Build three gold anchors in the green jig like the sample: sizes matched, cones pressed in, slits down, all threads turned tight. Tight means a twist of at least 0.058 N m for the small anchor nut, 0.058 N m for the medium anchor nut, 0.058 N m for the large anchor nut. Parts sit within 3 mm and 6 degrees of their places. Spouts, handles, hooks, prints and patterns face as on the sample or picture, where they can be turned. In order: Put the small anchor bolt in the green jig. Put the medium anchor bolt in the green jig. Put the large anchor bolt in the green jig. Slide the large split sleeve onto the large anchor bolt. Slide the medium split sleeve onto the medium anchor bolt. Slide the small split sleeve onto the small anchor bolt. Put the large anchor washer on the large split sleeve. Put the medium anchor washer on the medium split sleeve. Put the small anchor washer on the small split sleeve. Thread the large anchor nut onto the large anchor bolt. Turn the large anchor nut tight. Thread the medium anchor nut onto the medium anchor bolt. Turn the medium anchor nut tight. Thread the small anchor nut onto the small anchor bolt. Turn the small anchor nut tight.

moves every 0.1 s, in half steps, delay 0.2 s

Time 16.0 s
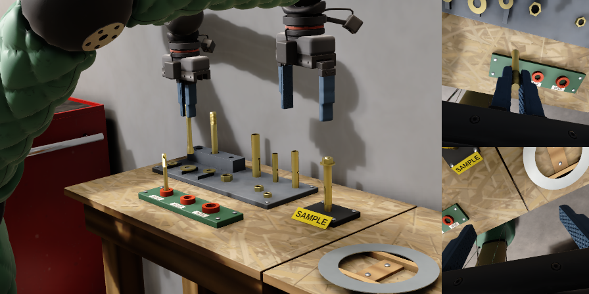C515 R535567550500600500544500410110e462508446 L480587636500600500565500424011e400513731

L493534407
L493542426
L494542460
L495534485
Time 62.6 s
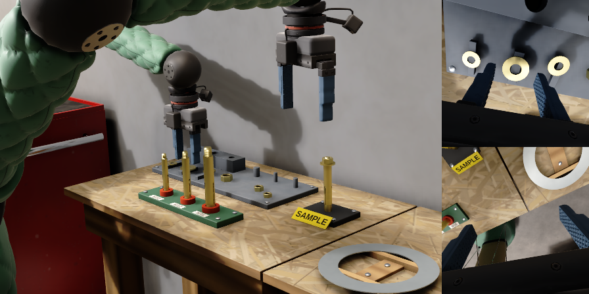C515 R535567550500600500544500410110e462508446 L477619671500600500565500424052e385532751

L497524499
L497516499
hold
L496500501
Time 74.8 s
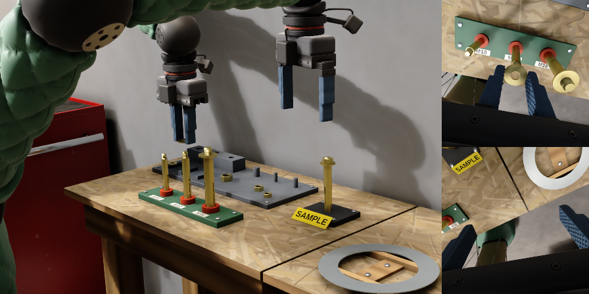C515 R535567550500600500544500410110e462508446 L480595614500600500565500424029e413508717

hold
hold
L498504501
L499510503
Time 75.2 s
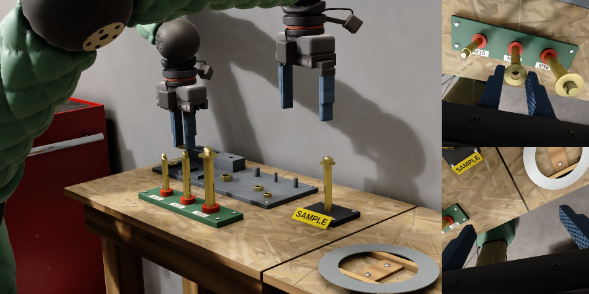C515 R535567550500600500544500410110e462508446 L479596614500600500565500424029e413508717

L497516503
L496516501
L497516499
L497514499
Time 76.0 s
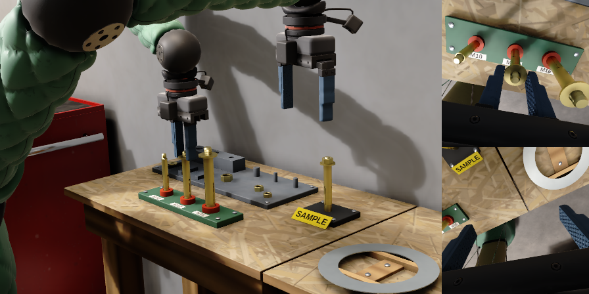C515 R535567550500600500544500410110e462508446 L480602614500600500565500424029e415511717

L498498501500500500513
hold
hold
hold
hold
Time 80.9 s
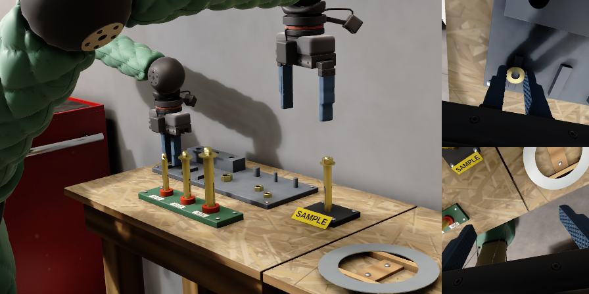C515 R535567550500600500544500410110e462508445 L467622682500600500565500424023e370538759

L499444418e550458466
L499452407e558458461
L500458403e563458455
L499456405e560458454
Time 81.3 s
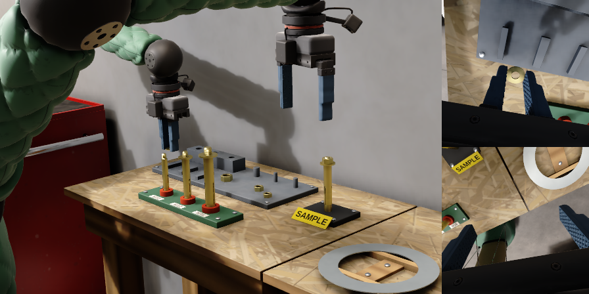C515 R535567550500600500544500410110e462508445 L467611669500600500565500424023e378529752

L496456402e561458449
L496456402e561458445
L497456401e561460443
L499460405e559464444
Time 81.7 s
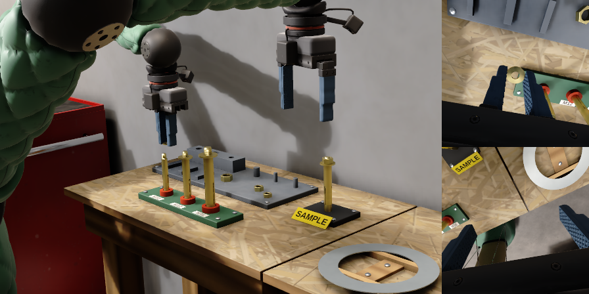C515 R535567550500600500544500410110e462508446 L467602649500600500565500424023e389518742

L496482423e553478452
L498504446e545492465
L496518472e536504481
L497522491e525512493
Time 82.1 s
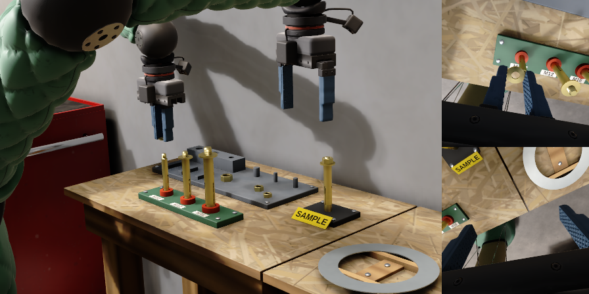C515 R535567550500600500544500410110e462508446 L467597631500600501565500424023e399512731

L497516499
hold
hold
hold
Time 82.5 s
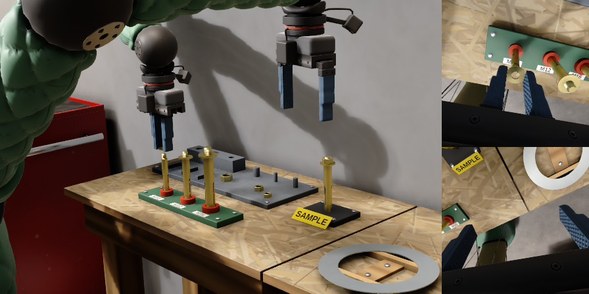C515 R535567550500600500544500410110e462508446 L467601628500600500565500424023e401513731

L496504501
L496510501
L496514501
L496514501
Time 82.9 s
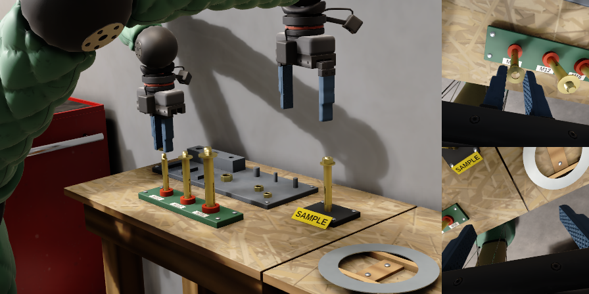C515 R535567550500600500544500410110e462508446 L467602628500600500565500424023e401513731

L496514501
L496514501
L498508501
hold
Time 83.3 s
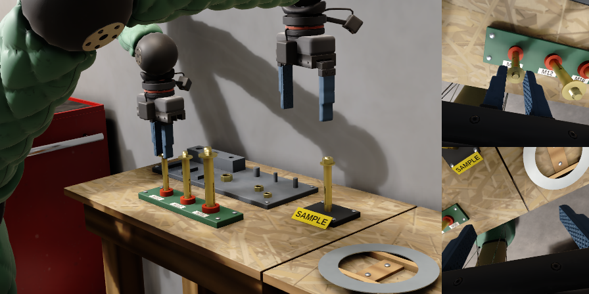C515 R535567550500600500544500410110e462508446 L467605628500600500565500424023e403515731

hold
hold
L496498501500500500513
hold
hold
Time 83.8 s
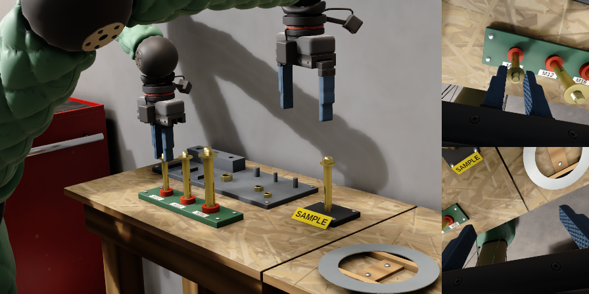C515 R535567550500600500544500410110e462508446 L467606628500600500565500424023e403515731

hold
hold
hold
L498476501
L501458502e492488496
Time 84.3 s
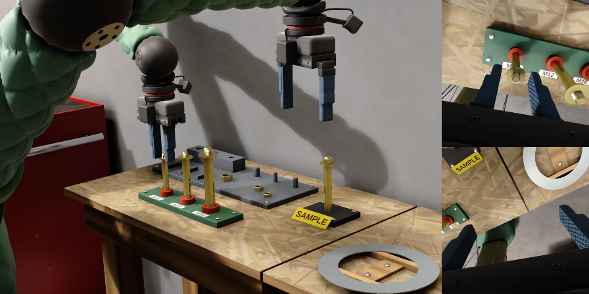C515 R535567550500600500544500410110e462508446 L467606628500600500565500424036e403515731

L509448507500494500500
L520458516500486500503
L543488534500480500500
L565518547500476500500e520522504
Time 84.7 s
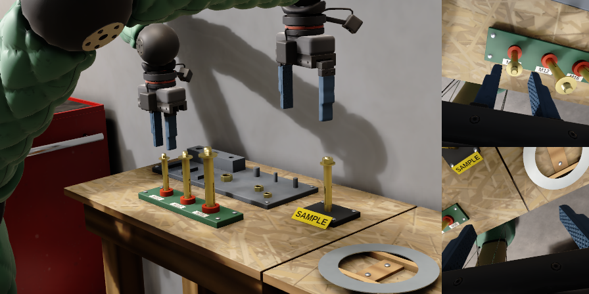C515 R535567550500600500544500410110e462508446 L469598630500600500568500427037e400512731

L574538555500474500500e528528503
L579542555499474498500e532528501
L579542557499472498500e536530500
L574542555502472499500
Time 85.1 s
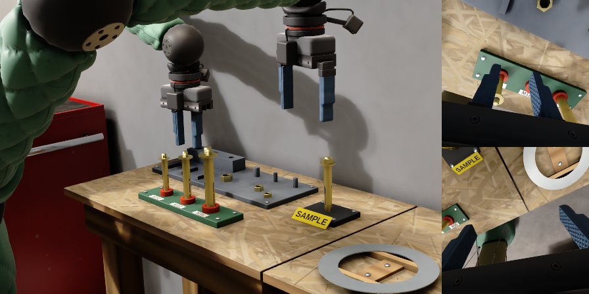C515 R535567550500600500544500410110e462508446 L485604640500600500580500441039e403516732

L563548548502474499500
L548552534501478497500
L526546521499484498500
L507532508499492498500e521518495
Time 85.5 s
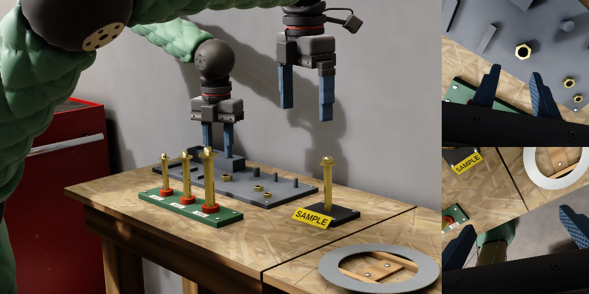C515 R535567550500600500544500410110e462508446 L499614650500600500590500456039e409522732

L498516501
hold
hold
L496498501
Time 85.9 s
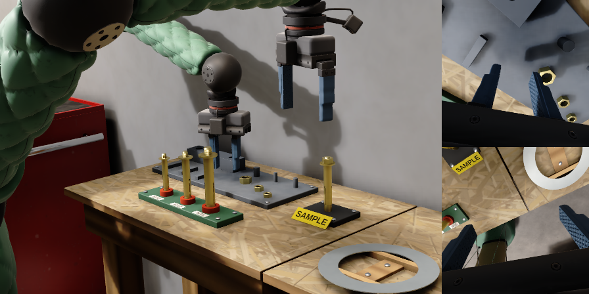C515 R535567550500600500544500410110e462508445 L500619651500600500592500460039e411523732

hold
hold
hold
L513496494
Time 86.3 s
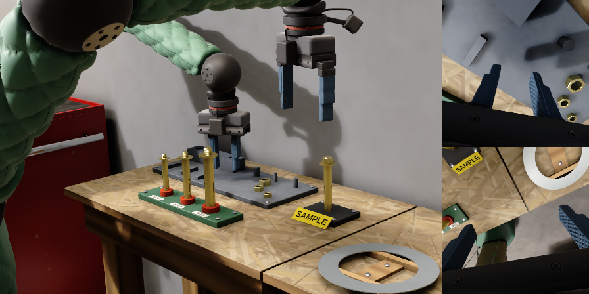C515 R535567550500600500544500410110e462508446 L500619651500600500591500460039e411523732

L532496483
L555498470500502500500
L571500461500504500500e571516450
L574500462500504500500
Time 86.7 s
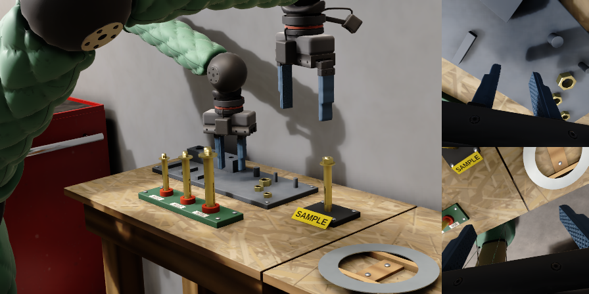C515 R535567550500600500544500410110e462508446 L506619647500600500591500459039e416524728

L560496466
L543496477499502498500
L526496484
L511496494
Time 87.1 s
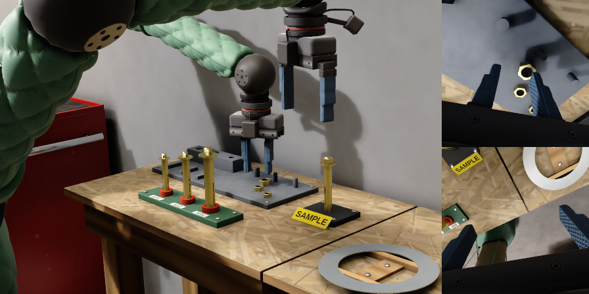C515 R535567550500600500544500410110e462508446 L520619640500600500590500457039e427527719

hold
hold
L498508501
L497520503500498500500
L497526503
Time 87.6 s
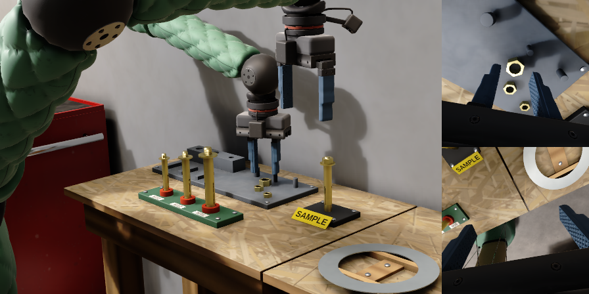C515 R535567550500600500544500410110e462508446 L521619639500600500590500457039e429527718

L496522501500498500500e516514490
L497516499
L497510499
hold
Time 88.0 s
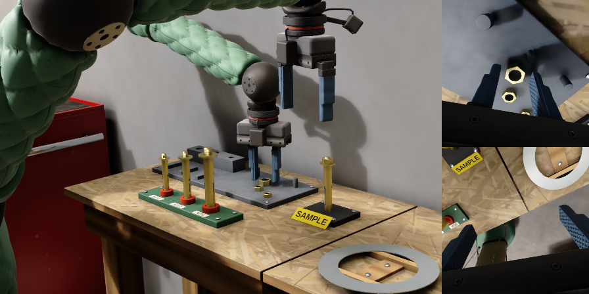C515 R535567550500600500544500410110e462508446 L522625639500600500591500458039e430529718

L497500503500498500500
L497498503500498500461
hold
hold
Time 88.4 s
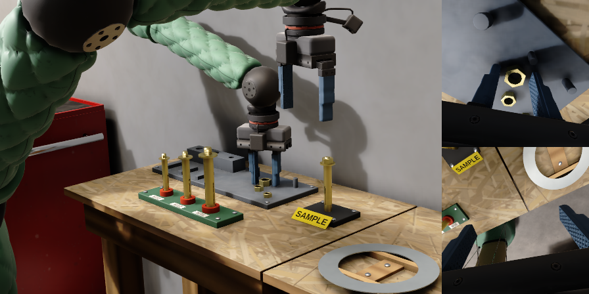C515 R535567550500600500544500410110e462508446 L521626639500600500591500459039e430529718

hold
hold
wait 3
L496476499500498500500
L491456493500496500500
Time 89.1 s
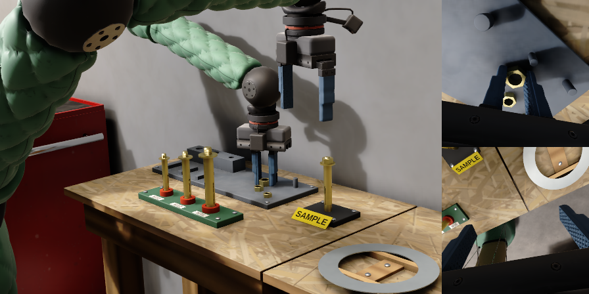C515 R535567550500600500544500410110e462508446 L521626639500600500591500459023e430529718

L478436474499490498500
L463426454499486498500e493458475
L451422439500484500500e493448467
L445430432501486502500e496452463
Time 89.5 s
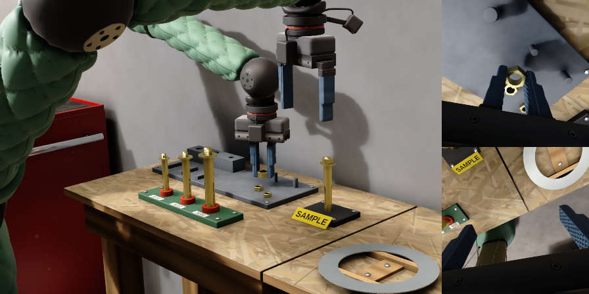C515 R535567550500600500544500410110e462508446 L519617636500600500593499463023e427523716

L443434429500484500500e496458463
L446434430500484500500e493458462
L445434434500484500500e493458460
L445434432498486501500e493458460
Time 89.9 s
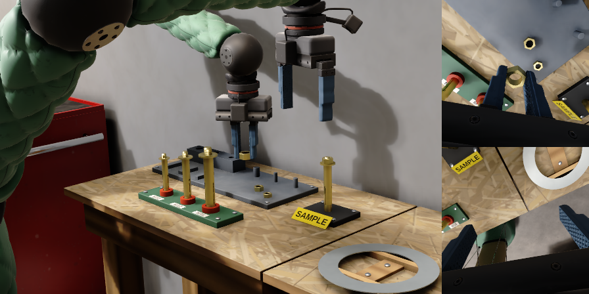C515 R535567550500600500544500410110e462508446 L508603621501600500597500474023e423511709

L445436432498486501500
L447440432500486500500
L456460446500486500500
L467488461500490500500
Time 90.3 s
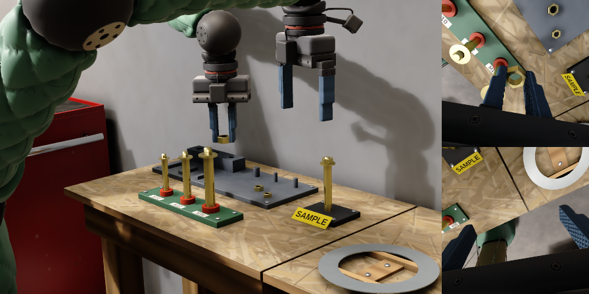C515 R535567550500600500544500410110e462508446 L497590607500600500599500485023e419500701

L482512479498494501500
L491522493498496501500e517508488
L496516501
L496504501
